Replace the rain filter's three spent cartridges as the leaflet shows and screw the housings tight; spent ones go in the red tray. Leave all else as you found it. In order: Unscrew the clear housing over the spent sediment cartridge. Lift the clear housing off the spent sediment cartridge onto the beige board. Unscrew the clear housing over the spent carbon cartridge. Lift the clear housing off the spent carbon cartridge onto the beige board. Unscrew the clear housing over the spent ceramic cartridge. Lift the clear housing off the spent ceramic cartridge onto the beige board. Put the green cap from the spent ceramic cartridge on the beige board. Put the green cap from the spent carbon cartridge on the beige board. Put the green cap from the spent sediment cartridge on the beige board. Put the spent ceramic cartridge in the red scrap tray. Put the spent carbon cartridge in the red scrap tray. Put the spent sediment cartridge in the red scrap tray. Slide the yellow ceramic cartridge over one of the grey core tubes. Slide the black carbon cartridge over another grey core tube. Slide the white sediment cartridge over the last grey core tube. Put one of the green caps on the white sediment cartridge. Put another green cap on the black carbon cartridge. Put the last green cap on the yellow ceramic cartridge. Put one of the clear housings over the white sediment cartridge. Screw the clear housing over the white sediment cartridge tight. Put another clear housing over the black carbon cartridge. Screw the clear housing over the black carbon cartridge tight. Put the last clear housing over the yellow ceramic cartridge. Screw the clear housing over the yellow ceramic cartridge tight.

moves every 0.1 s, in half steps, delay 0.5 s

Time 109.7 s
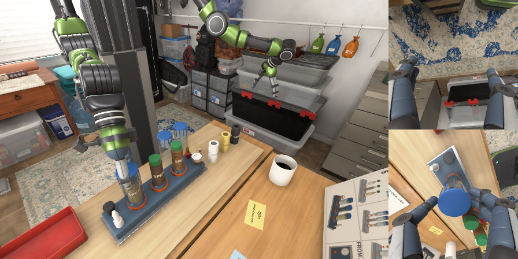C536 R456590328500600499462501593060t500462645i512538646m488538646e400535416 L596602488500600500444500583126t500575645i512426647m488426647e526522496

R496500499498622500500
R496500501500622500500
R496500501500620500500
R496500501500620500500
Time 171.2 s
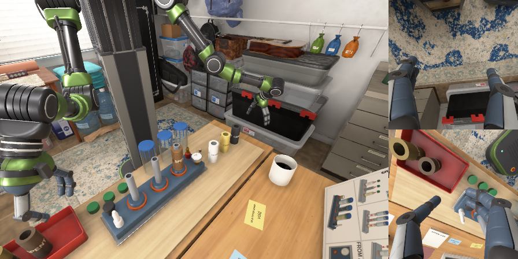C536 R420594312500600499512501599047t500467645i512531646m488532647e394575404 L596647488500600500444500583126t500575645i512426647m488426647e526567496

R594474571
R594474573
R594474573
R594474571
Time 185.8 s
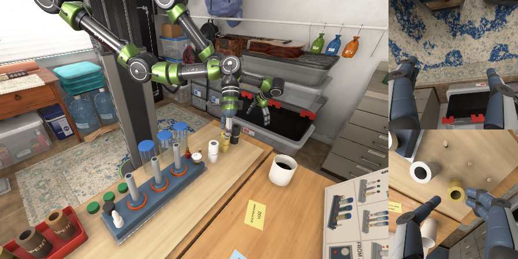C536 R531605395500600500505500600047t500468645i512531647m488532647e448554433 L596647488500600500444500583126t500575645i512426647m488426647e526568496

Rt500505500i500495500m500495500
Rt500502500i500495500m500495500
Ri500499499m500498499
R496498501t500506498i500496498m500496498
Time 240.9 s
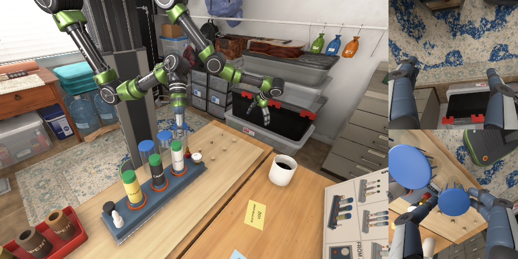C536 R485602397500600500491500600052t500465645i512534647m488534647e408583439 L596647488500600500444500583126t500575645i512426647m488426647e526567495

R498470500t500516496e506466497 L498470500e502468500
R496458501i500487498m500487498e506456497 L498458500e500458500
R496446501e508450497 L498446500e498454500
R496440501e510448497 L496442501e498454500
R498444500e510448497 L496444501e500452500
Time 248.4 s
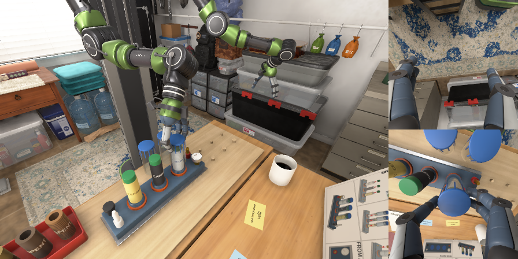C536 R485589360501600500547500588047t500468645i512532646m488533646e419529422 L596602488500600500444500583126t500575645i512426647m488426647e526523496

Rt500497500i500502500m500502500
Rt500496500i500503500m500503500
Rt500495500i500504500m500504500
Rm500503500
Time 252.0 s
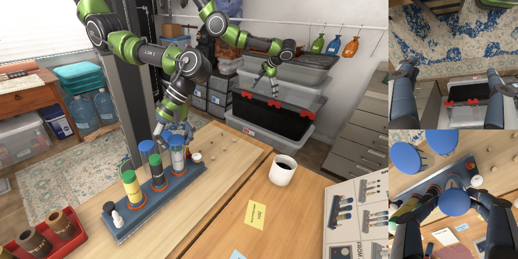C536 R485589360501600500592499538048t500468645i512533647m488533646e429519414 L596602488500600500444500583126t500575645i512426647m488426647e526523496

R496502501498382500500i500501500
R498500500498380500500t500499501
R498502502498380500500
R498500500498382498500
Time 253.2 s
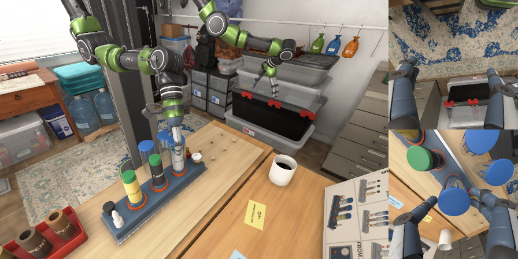C536 R485589360500600501467499595061t500461646i512539647m488539646e409535427 L596602488500600500444500583126t500575645i512426647m488426647e526523496

R496502501500584500500t500527491i500479495m500479495
R496500501500612500500t500531488i500475493m500475493
R496500501500622500500t500527490i500478494m500478494
R494500501500624500500t500526491
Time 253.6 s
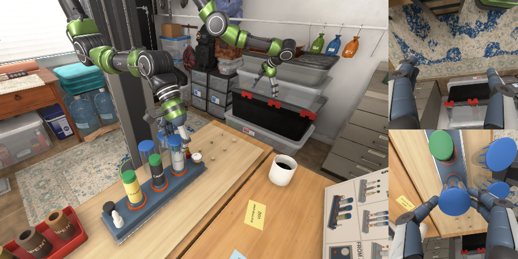C536 R485589359500600500436500577052t500466646i512535647m488535647e406536427 L596602488500600500444500583126t500575645i512426647m488426647e526523496

R494498501498624500500t500524493i500480495m500480495
R496498501498624502500t500523493i500481495
R496498501500622502500t500522494m500481496
R496498501500622502500t500521494i500482496m500482496
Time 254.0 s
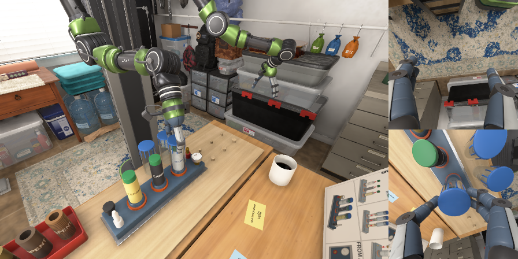C536 R485589359500600501472499596047t500468645i512532647m488533646e409535427 L596602488500600500444500583126t500575645i512426647m488426647e526523496

R496498501500616500500t500516496i500486497m500486497
R496498501500578502500t500506499i500495499m500495499
Rt500499500i500501500m500501500
R496498501500508500500t500498500i500502500m500502500
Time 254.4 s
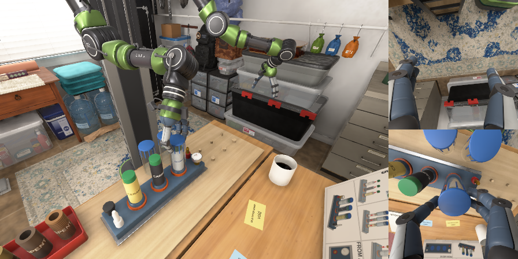C536 R485590360501600500556499583047t500469645i512533647m488533646e423526420 L596602488500600500444500583126t500575645i512426647m488426647e526523496

Rt500497500i500503500m500503500
Rt500496500i500504500m500504500
Rt500495500i500504500m500504500
Ri500502500m500502500
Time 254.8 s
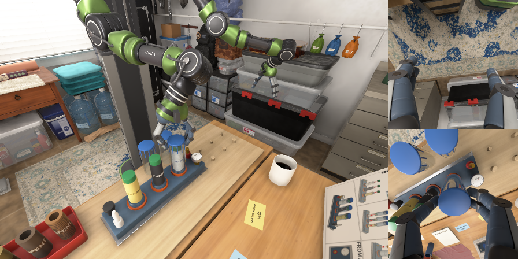C536 R485590360500600500593500538048t500468645i512533647m488533646e430519414 L596602488500600500444500583126t500575645i512426647m488426647e526523496

hold
Rt500499501
R498502500500478500500
R498502500500438500500
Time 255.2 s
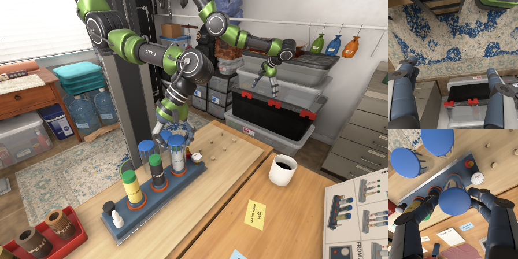C536 R484589360500600500594500534055t500465645i512536647m488537646e430518414 L596602488500600500444500583126t500575645i512426647m488426647e526523496

R498502500500402500500
R496500501500386500500
R496500501498380498500
R498500500498380498500
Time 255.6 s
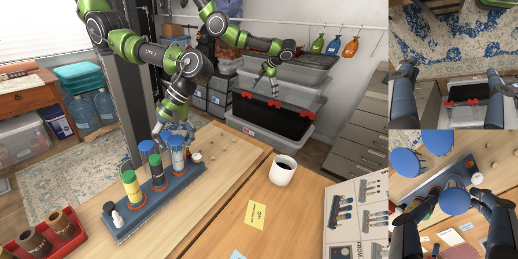C536 R485589360500600500594500535061t500461645i512538647m488539646e430519414 L596602488500600500444500583126t500575645i512426647m488426647e526523496

R498502500498380500500
R498502498498380500500
R498502498498380498500
R498500500500380498500
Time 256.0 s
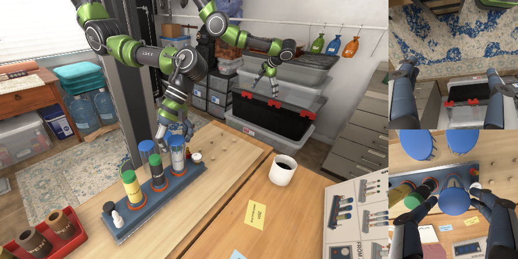C536 R485589359500600501566499576061t500461646i512538647m488539646e424525419 L596602488500600500444500583126t500575645i512426647m488426647e526523496

R498500500498402498500t500505500i500495500m500495500
R500502498498442498500
R498504498498476498500t500505500i500495500m500495500
R498502500500492500500t500504500i500495500m500495500
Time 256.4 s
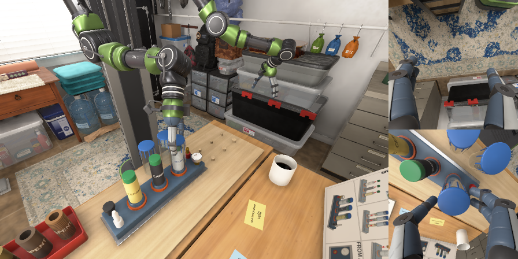C536 R485589360500600501495499600061t500461646i512538647m488539646e412533425 L596602488500600500444500583126t500575645i512426647m488426647e526523496

R498502500500518500500t500504499i500497500m500497500
R496502501502562500500t500515496i500488498m500489498
R496502501500600500500t500527491i500479495m500480495
R496502499500618500500t500530489i500476493m500477494
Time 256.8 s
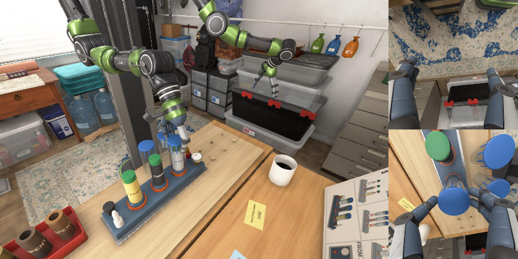C536 R485589359500600500439500579055t500464646i512535647m488536646e406536427 L596602488500600500444500583126t500575645i512426647m488426647e526523496

R496500501498622500500t500528490i500477494
R496500501498624500500t500525492i500479495m500479495
R496500501498624500500t500523493i500480495m500480496
R496500501500624500500t500522493i500481495m500481496
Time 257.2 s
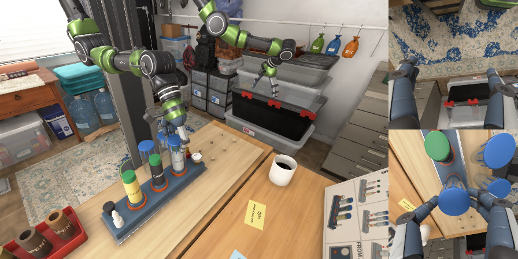C536 R485590360500600500448500585049t500467645i512533647m488534646e407536427 L596602488500600500444500583126t500575645i512426647m488426647e526523496

R496500502500624502500t500521494i500482496m500482496
R496498502500624502500
R496498501500600502500t500511498i500491499m500491499
R496498501500556502500t500501500i500500501m500500501
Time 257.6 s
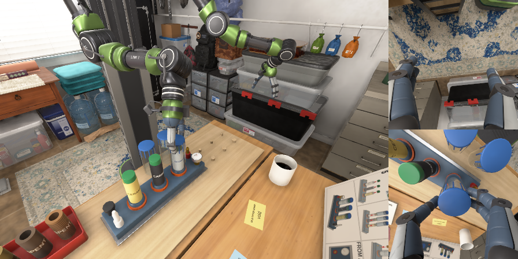C536 R485590359501600501529499596047t500469645i512533647m488533646e418530423 L596602488500600500444500583126t500575645i512426647m488426647e526523496

Rt500499500i500501500m500502500
R498500500500500500500t500498500i500502500m500502500
R498502500500474500500t500497499i500503499m500503499
R498502500500436500500t500495500i500504500m500504500
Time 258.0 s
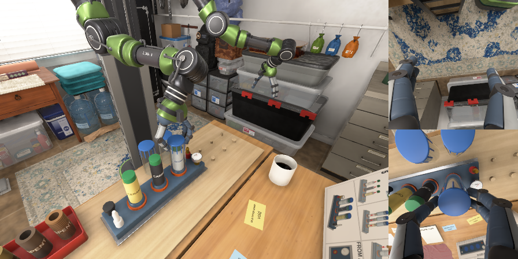C536 R485590360501600500583499556047t500468645i512533647m488533646e427522417 L596602488500600500444500583126t500575645i512426647m488426647e526523496

R498502500502402500500t500495500m500503500
R496502501500386500500i500502500
R496502501498382500500
R498502500498380500500
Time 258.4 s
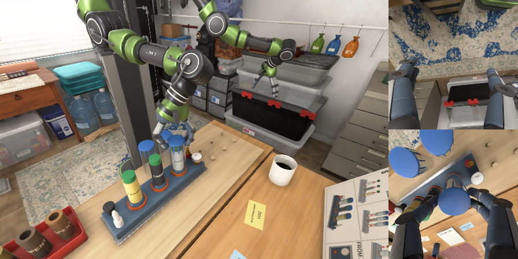C536 R485590360500600499594500535052t500466645i512535647m488535647e430518414 L596602488500600500444500583126t500575645i512426647m488426647e526523496

R498500500498380500500
R498500500498382500500
R498502500498382498500
R498502500500382498500
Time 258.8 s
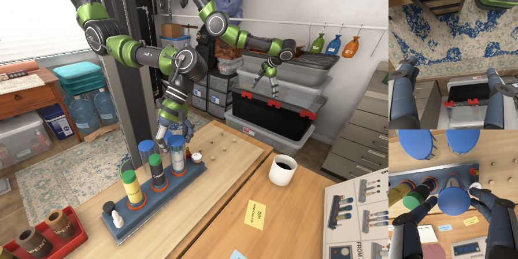C536 R485590359501600501557499582060t500461645i512538647m488538647e420528421 L596602488500600500444500583126t500575645i512426647m488426647e526523496

R498500498498402498500t500505501i500495500m500495500
R498498498498442498500
R498502498500474498500i500495500m500495500
R498502500t500505500i500495500m500495500
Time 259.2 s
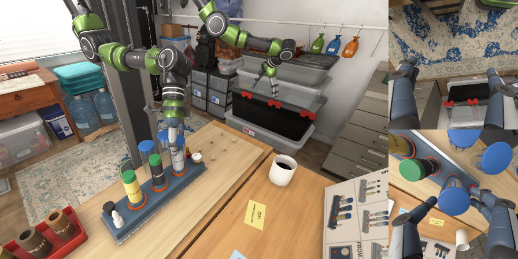C536 R485590360500600501495499600061t500461645i512539647m488538647e412533425 L596602488500600500444500583126t500575645i512426647m488426647e526523496

R496502501500520500500t500508498i500493499m500494499
R496500501500562500500t500520494i500484497m500484497
R496502499500598500500t500531488i500475493m500475493
R496500499500618500500t500528490i500478494m500478494
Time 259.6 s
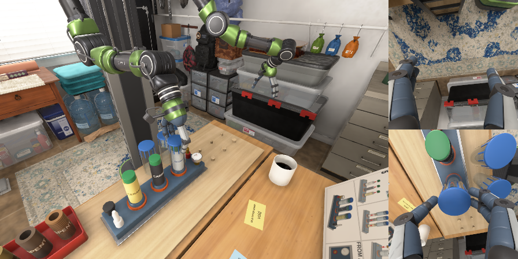C536 R486590359500600500439500579055t500464646i512536647m488535647e406536427 L596602488500600500444500583126t500575645i512426647m488426647e526523496

R496500501498622500500t500527491i500478494m500477494
R496500501498624500500t500524493i500479495m500479495
R496500501498624500500t500523493i500480495m500480495
R496498501500624500500t500521494i500481496m500481496
